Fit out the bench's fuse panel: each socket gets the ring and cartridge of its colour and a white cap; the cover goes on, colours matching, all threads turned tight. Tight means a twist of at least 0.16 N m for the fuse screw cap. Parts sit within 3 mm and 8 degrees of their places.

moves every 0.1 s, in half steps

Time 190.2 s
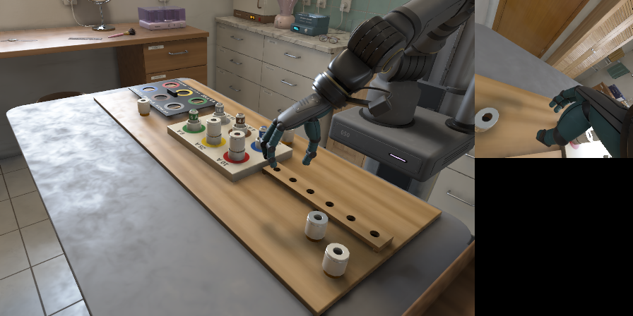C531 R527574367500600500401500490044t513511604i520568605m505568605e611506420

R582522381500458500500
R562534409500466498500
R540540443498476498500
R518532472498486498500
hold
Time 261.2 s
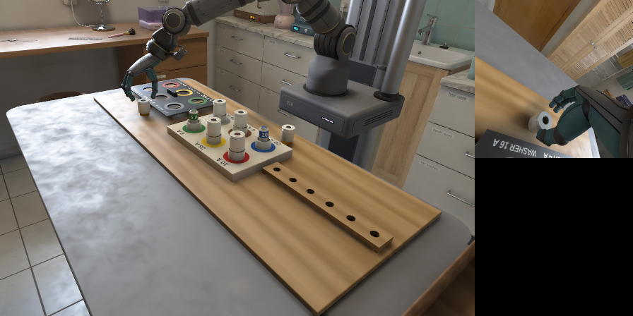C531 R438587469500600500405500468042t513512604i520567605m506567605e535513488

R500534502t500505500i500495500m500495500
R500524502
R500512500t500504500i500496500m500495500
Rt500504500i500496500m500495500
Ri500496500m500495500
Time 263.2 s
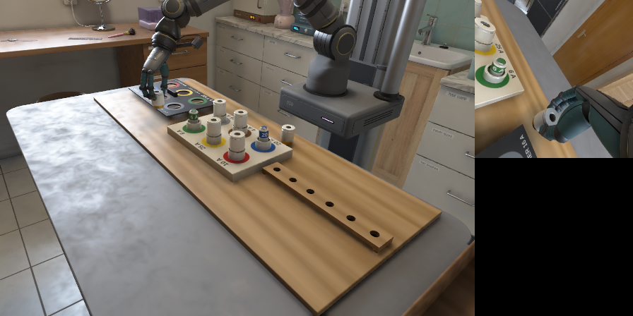C531 R452580458500600501454500411026t513519604i520558605m506559605e534508499

R571464447498396500500m499490496
R573464447498396498500
R571466447500396498500
R572466445500396498500
R571468447500396500500
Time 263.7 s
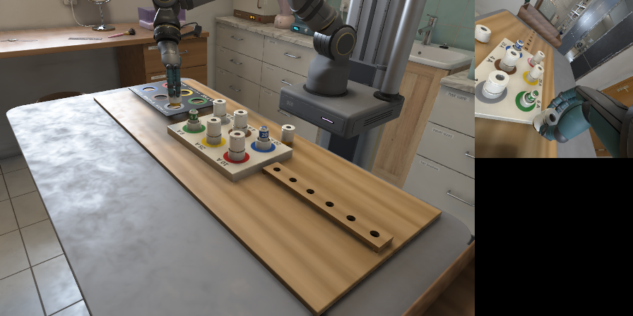C531 R465573448500600500521500402026t513519604i520558605m505558605e530512498

R571470447500400500500
R567474450500406500500
R553490460500424498500
R538504473500444498500
R522510487500468498500
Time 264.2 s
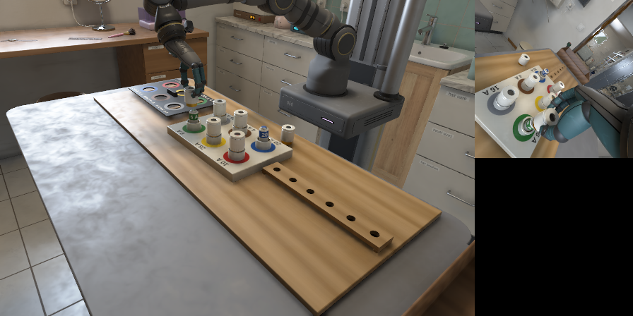C531 R476571439500600500568500427026t513519604i520558605m505558605e526522492

hold
R504504499500494500500
R502500500
hold
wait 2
R498502502
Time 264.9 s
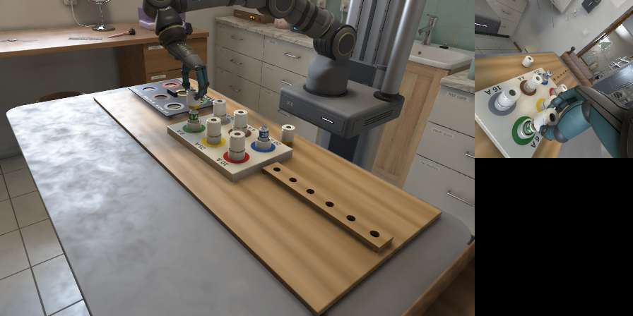C531 R477571439500600500571500430026t513519604i520558605m505558605e525523491

R498504502
R498508502
R500510502
R500512502
R500514500
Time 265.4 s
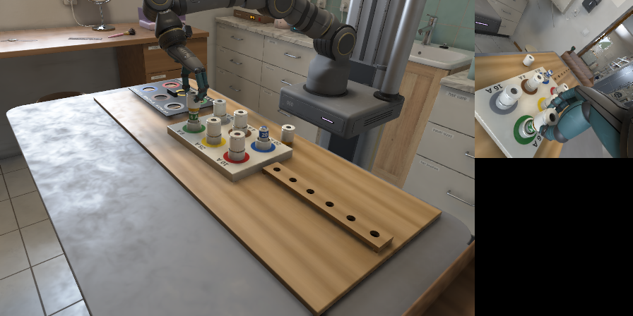C531 R477573439500600500571500430026t513519604i520558605m505558605e525524491

R500514500
R500514500
R500514500
R500514502
R500514502
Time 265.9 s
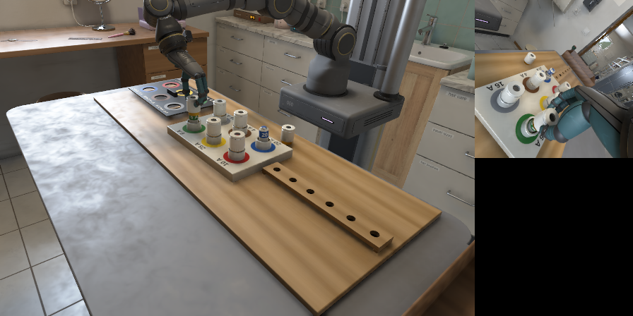C531 R477576439500600500571500430026t513519604i520558605m505558605e525524491

R500514502
R500514500
R500514500
R500514500
R500514500
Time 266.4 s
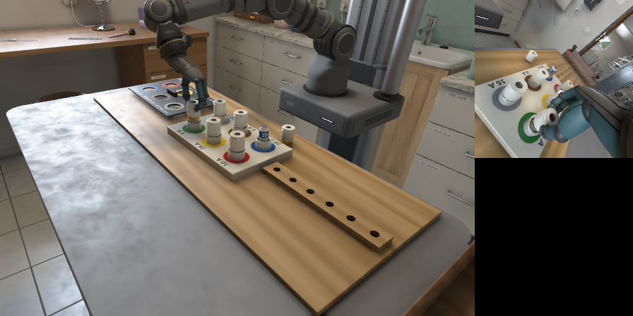C531 R477579439500600500571500430026t513519604i520558605m505558605e525524491

R500514500
R500514500
hold
hold
hold
R500502502500530500500
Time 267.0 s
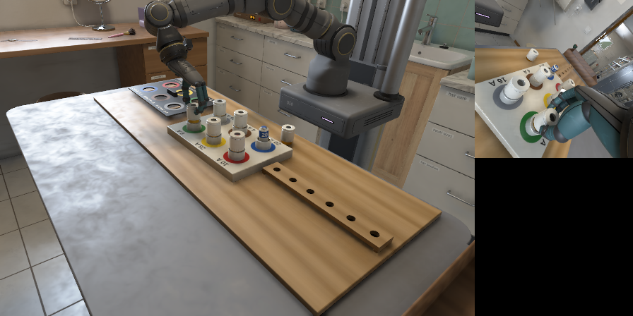C531 R477581439500600500571500430026t513519604i520558605m505558605e525525491

R500502500500562500500
R500502500500602500500
R500502500500628500500e581388527
R500502500500644500500
R500502502500652500500
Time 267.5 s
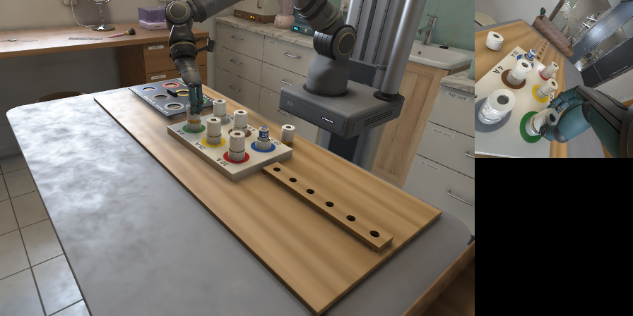C531 R477581439500600500519501402026t512518604i520557605m505558605e536508495

R500502502500656500500t503519495i498493498m500492497
R499504504500656500500
R499504504500648500500
R499506504498640500500
R500506502498636500500e611524387
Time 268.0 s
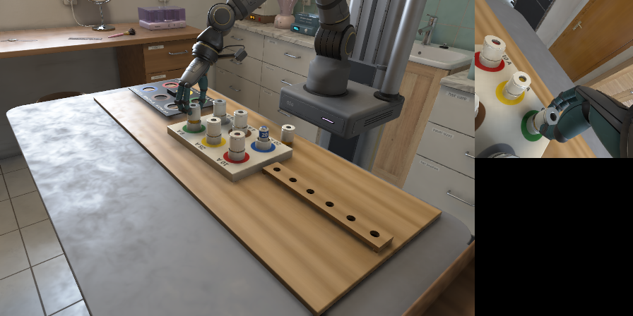C531 R477581439501600501428502431026t513520604i520559605m505560605e554498491

R498506502500636502500i499489498m500489497
R498502500502640502500
R498500498503646504500t500517495i499490498m500490498
R498498498503652504500
R500500498503656504500
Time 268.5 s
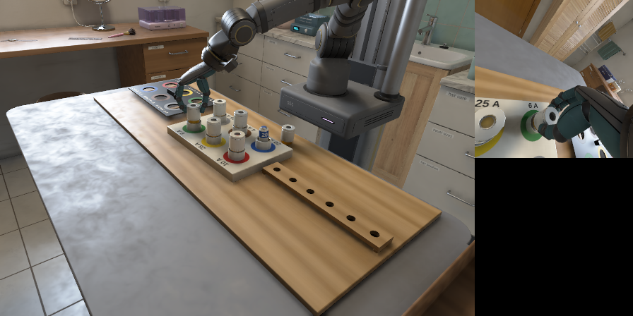C531 R477581439502600499401502516026t515519604i520558605m506558604e572514465

R500502498503650504500
R502502500504634502500i499493498
R502504500506608501500t501511498i500496499m500495499
R502502500504572501500t501501500i500499500m500499500
R502502500504540499500t501499500i500501500m500501500
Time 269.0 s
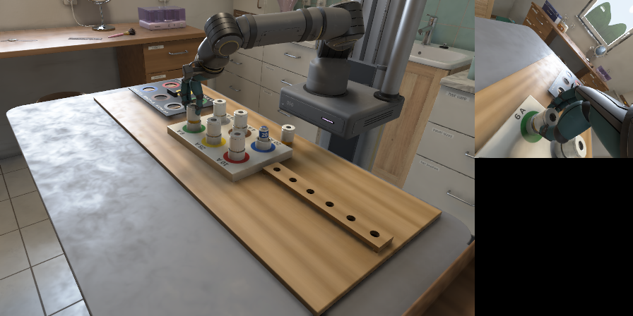C531 R476581439499600499445500584028t512518604i520558605m506559605e562533457

Rt502499500i500502500
R502502500500492498500t502498500i500503500m500502500
R500502500500458500500t501498500i500503500m500502500
R500500500500422500500t500493500i500507500m500508500e577458498
R500498500500388500500t499494500
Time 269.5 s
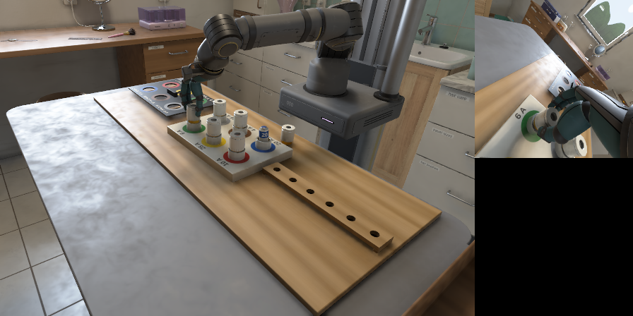C531 R477582439500600500438500578035t514515604i520563605m506563605e564531457

R500498502500364500500t499496500i500505500
R499500504500352502500
R501502504500348502500
R501504504500350502500
R502502502500356502500
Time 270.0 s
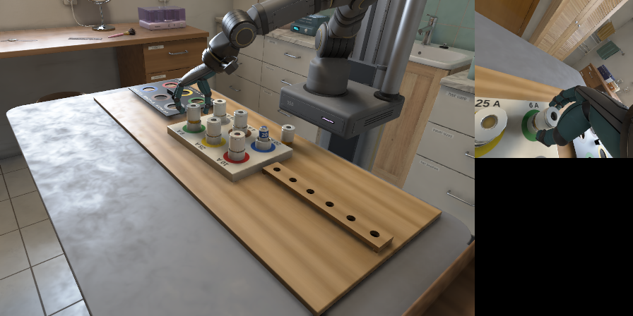C531 R477583439502600500400502497045t513510604i520568605m506568605e571509469

R500494500498362504500
R496486498497368506500
R494482497495366505500e399480610
R494482499496358503500
R494486497494350501500
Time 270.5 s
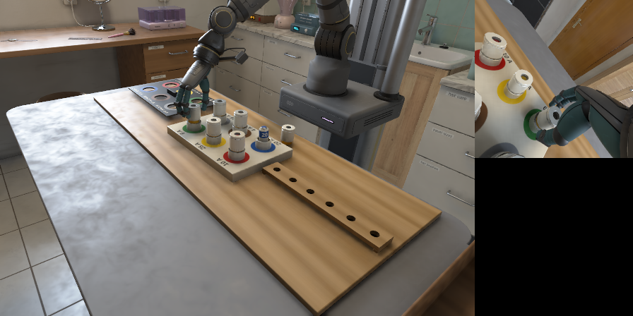C531 R477583439501600503440503420045t513510604i520568605m506568605e551498493

R494492499494344501500
R494494499494342499500
R496498503496342498500t500502500i500499500m499499500
R495500505496354498500t500506500i500495500m499495500
R497502508498372498500
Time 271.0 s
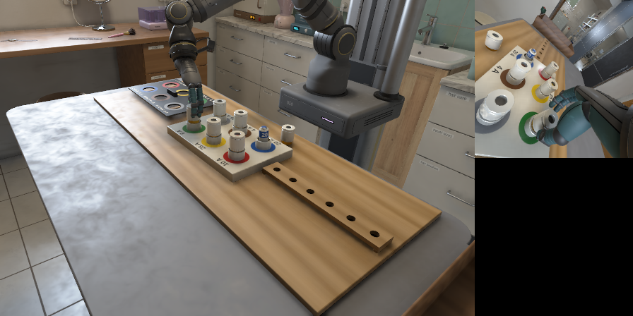C531 R477581438499600501538501407042t513512604i520566605m505567605e532512494

R499502508498408498500i500495500m500495500
R501502506500446498500t500504500i500495500m500495500
Rt500504500i500496500m500495500
Ri500496500m500495500
Rt500499500i500501500m500495500
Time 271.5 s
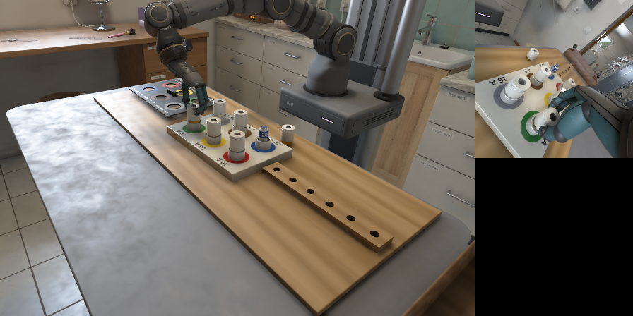C531 R477582439500600500571500430030t513517604i520560605m505560605e524525491

Rt500504499i499498500m500498499
R498498502500502500500t501512498i499495499m500496498
R498498502500522500500t501517496i499492498m500494497
R498498500500550500500t501513497i499494499m500494498
R500498500500588500500t501513497i499493499m500493498
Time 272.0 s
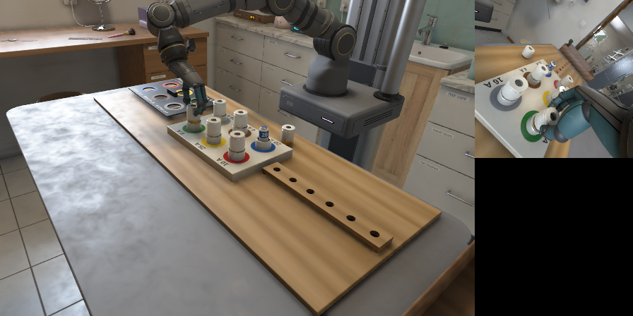C531 R477582439500600500562500421027t513519604i520559605m505559605e525522492

R500498500500620500500e577388528
R500498500500640500500t501514497m500493498
R500500500500650500500i499493498
R500500502500654500500t501517496i499493498m500493498
R499500504500656500500t502519495i499492498m500492498
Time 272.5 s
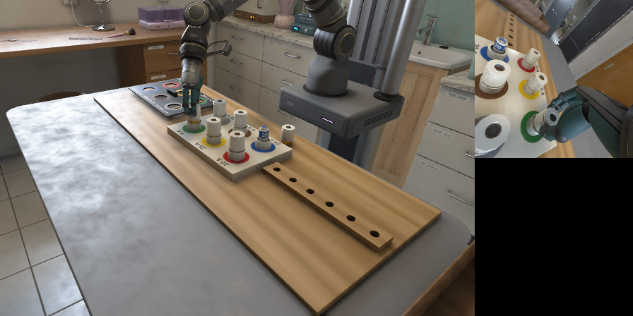C531 R477582439501600501475501403027t512518604i520558605m505558605e541503496

R499502504500650500500t502520494
R500502502500640502500t503519495m499491497
R500504502500634502500i499491498
R500504500500632502500e616544366
R500502500502636502500
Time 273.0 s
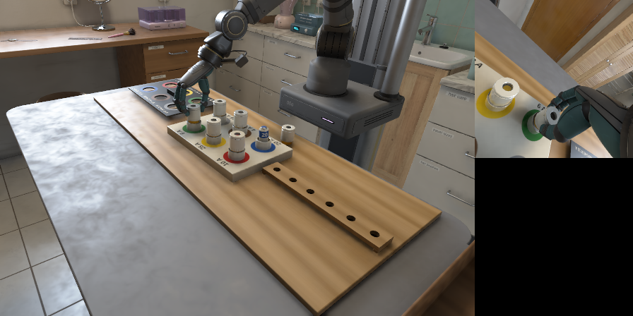C531 R477582439503600499407502462026t513520604i521559605m505559605e560499485

R498498500504642502500
R500496498503648504500
R500496498505654505500
R500498498505654505500
R500500498506640503500
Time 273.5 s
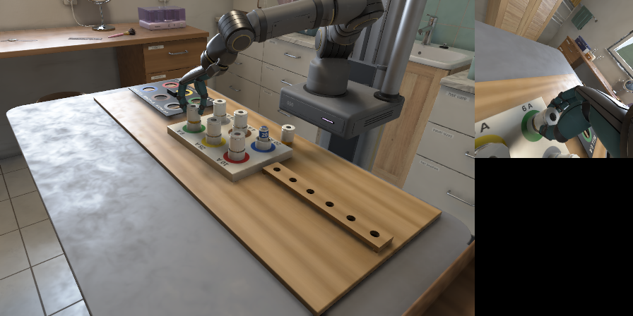C531 R477582439501600498417502556026t513519604i520559605m505558605e572522460

R500500500506620503500t501514497i499493499m500494498
R502500502504584501500t501505499i500498499m500498499
R502500502504552501500t502499500i500501500m500500499
Rt502499500i500502500m500501500
R500500500502504498500t502498500i500502500m500501500
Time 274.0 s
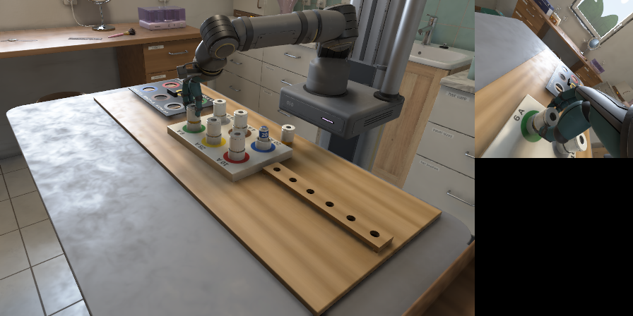C531 R477582439499600500451500587030t512517604i521560605m505560605e560534457

R500500500500472498500t501498500i500503500m500502500
R500500500500438498500t501495500i500505500m500506500
R500500500500400500500t500494500i500507500m500508500e588442505
R500500502500372500500
R499500504500356502500i499503500m501503500
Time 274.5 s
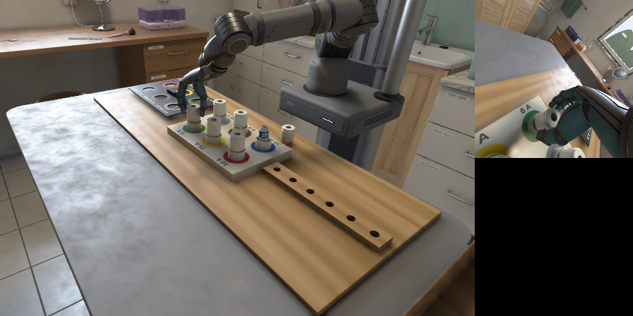C531 R476582439501600499415501552044t513511604i521567605m505568605e570527458

R501500504500348502500
R501504504500350502500
R502504502500352502500
R500498500499360504500
R498488498497368506500
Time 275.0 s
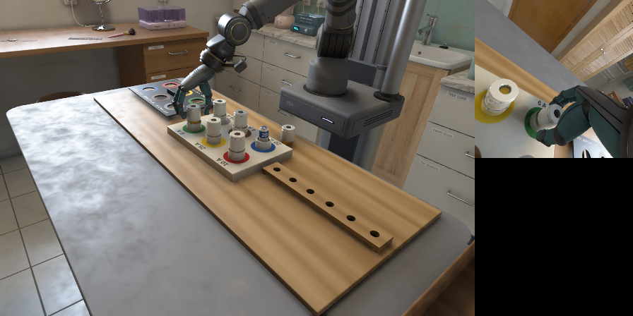C531 R477584439503600501409503459045t513510604i520568605m506568605e564502479

R496482498497372506500
R494482499495366505500
R494486499496356503500e401524562
R494490499494348501500
R494492499494344499500
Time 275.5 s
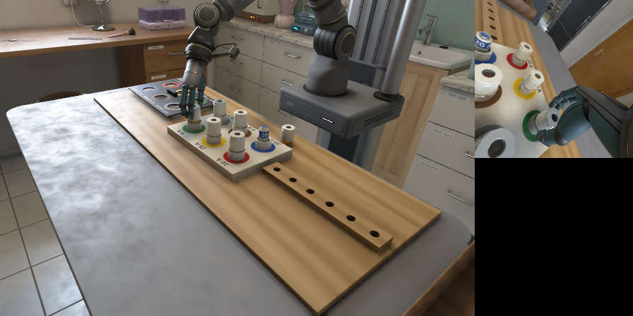C531 R477582439499600502476502403045t513510604i520568605m506568605e545500496

R496496501494342497500
R496498503496346498500t500505500i500496500m500496500
R497500506498362498500t500506500i500495500m500495500
R497502508500388498500i500495500m500495500
R499502508500428498500t500504500i500495500m500495500
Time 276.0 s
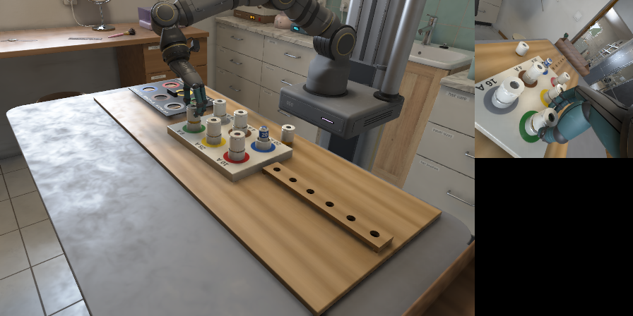C531 R477582439499600500563500423035t513515604i520563605m506563605e527519493

R499502506500462498500t500504500i500495500m500495500
Rt500504500i500495500m500495500
Rt500504500i500497500m500499500
Rt500501500i500499500m500499500
Rt500508498i500496499m500495498
R500500502500510500500t501515496i499492498m500491497
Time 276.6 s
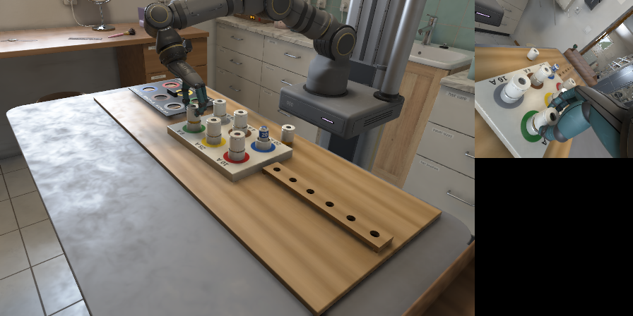C531 R477582439500600500571500430029t513518605i520560606m506560606e524526492

R500500500500536500500t501518495i499490497m499490496
R500498500500568500500
R500498500500604500500t502518495i499490498m499490497
R500498500500630500500e583386527
R500498500500646500500t501515496i499492498m500493498
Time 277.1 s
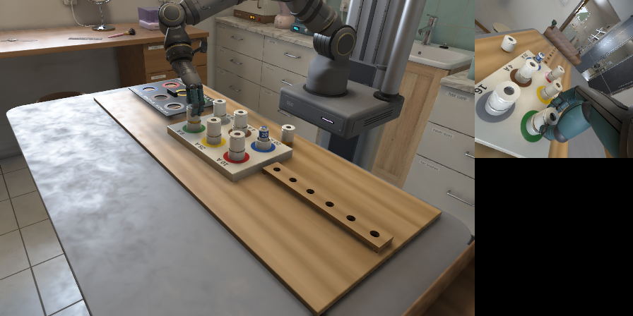C531 R477582439500600500534500406026t513519604i521558605m505558605e531512496

R500500502500654500500t501514497i499494499m501494499
R500500502500656500500t501517496i498493498m501494498
R499502504500654500500t502519495i498493498m500493498
R501502504500644500500t503520495i498491498m500491497
R500504502500636500500t503519495
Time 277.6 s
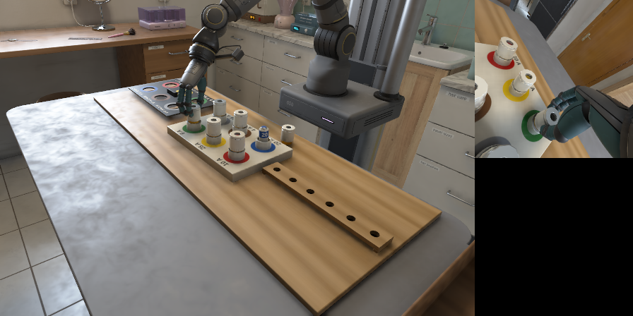C531 R477582439501600501439502421026t512520604i520559605m505559605e550498494

R500504502500632500500t503518495
R500504500500634502500i498489497e620562352
R500500500502640502500
R500498498503646504500
R500498498505652505500
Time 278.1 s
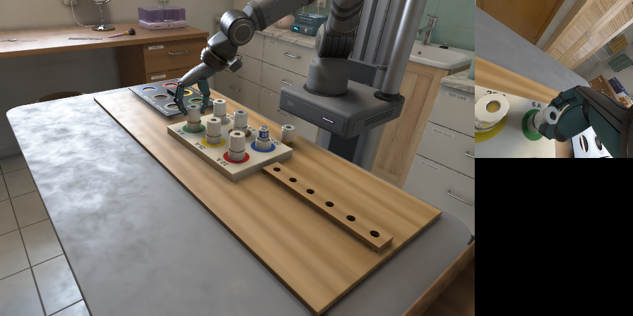C531 R477582439503600499400503499026t515520604i520559605m506558605e570508470

R501498496505654505500
R500500498506648503500t500519495i499491498m499492497
R500500498506632503500
R502502500504602501500t501510498i500496499m500496499
R502502502504568501500t502500500i499500500m501500500
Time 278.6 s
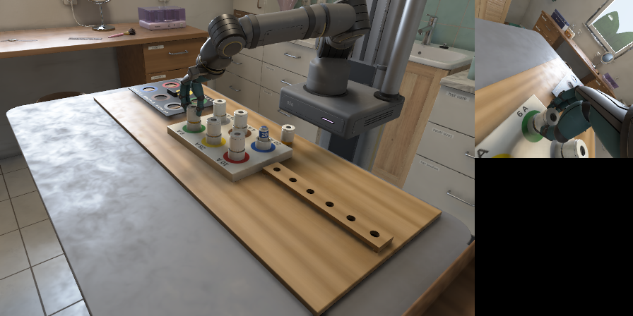C531 R476582439500600499439501579026t511519604i520558605m505559605e564531457

Rt503499500i499501500m501500500
Rt502498500i499502500m500501500
R502500500502488498500t502498500i500503500m500502500
R500500500500456500500t501498500i500503500m500503500
R500500500500418500500t501493500i500508500m500508500
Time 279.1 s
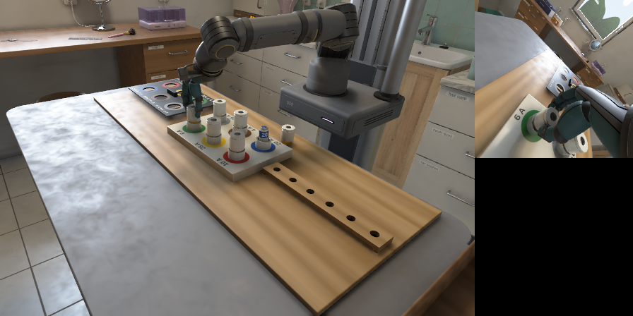C531 R477582439500600500446500584033t513516604i520562605m506561605e561533457

R500498500500386500500t500494500i500506500e589426515
R500498502500362500500
R499500504500350502500t499499500
R499502504500348502500i500501500
R501504504500354502500
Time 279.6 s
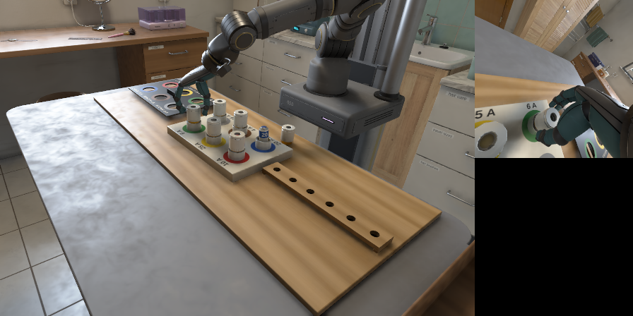C531 R476582439502600499403502525045t513510604i520567605m506568606e572513465

R502500502499360504500
R500494498499368504500
R498486498497374506500
R494482497497370506500
R494484499496362503500e403510584
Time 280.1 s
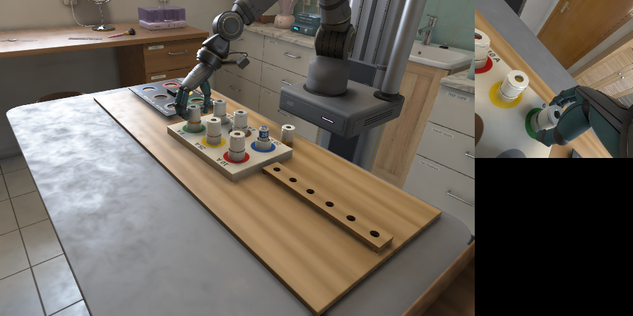C531 R477584439502600502420503440045t513511605i520568605m506568606e554498491

R492486499494352501500
R494490497494346499500
R494494499494342499500
R496498501496342498500t500501500i500499500m500499500
R497500506496352498500t500505500i500495500m500495500
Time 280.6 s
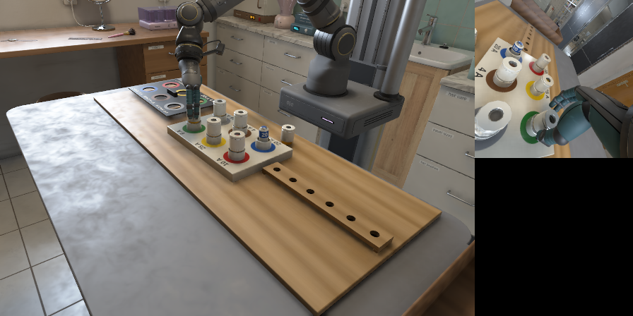C531 R477582438499600501516501401044t513511605i520568605m506568606e535508497

R497502508498370498500
R499502508498404498500t500505500i500495500m500495500
R499502506500442498500t500504500i500495500m500494500
Rt500504500i500495500m500494500
Rt500504500i500495500m500494500
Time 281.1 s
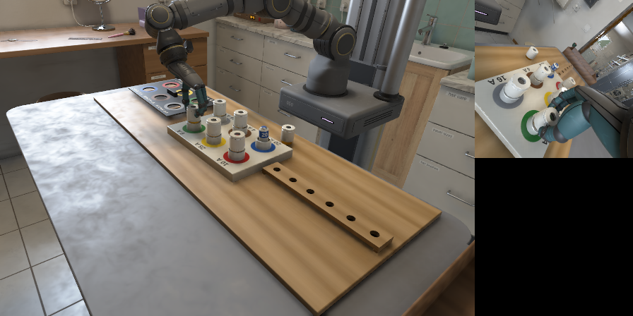C531 R477582439500600500571500429031t513517605i520560605m506560606e524525492

Rt500499500i500495500m500499500
Rt500504499i500499500m500497499
Rt501511498i499496499m499494498
R500500502500520500500t501519496i499493498m499491497
R500500502500548500500t501519495i499491497m499490496
R500498500500584500500t501519495i499490498m500489496
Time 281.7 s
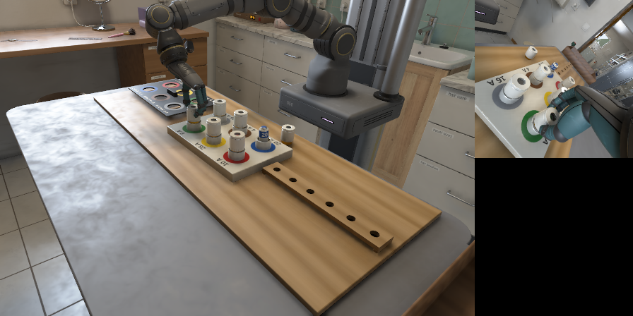C531 R477582439500600500566500425027t513519604i520558605m505559606e525523493

R500498500500616500500t501513497i499493498m500491497e571388531
R500498500500638500500
R500500502500650500500i499494499m500492498
R500500502500656500500t501516497
R499500504500656500500t501518495i499493498m500492497
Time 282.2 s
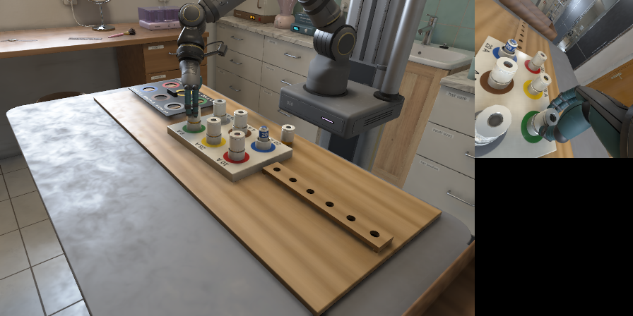C531 R477583439500600501486501401027t512518605i520557605m506558606e540503498

R499502504500650500500t502520495i499492498m499490497
R499502504500638500500m499489496
R500504502500628502500i499491498
R500504502500626502500e613534373
R500502502502630502500
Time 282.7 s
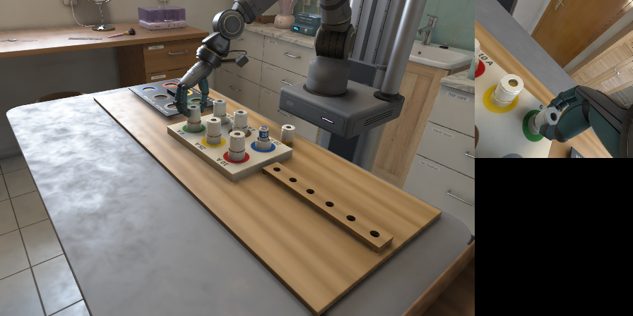C531 R477583439502600500413502451026t513520604i520558605m505559605e558498486

R500500502504636502500
R500498500503644504500
R500498498505650505500
R500498498506654503500
R500500498506644503500
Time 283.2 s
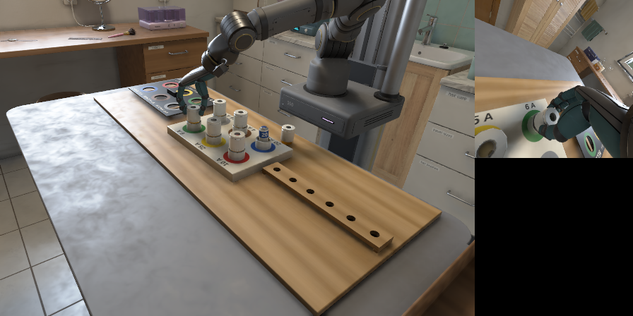C531 R476582439501600498409502542026t513519605i520558605m505558605e572520461

R502502500504628501500t501518495m500491497
R502502502504596501500t501508498i499497499m500496498
R502502502504560501500t502500500i500501500m500499500
Rt502499500i500501500m500501500
Rt501498500i500502500m500501500
